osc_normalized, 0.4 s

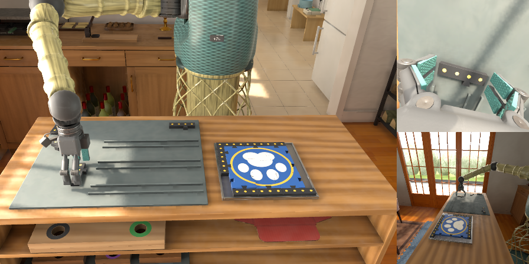R 831 -430 27, 0 -1 -100, -100 -9 0, 108. Base. Camera 1680 -42 725, -85 -2 -53, -3 100 2

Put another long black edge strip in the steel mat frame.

[-0.003, 0.001, -0.022, 0.000, 0.000, 0.000, -0.58, 0.000, 0.000, 0.000]
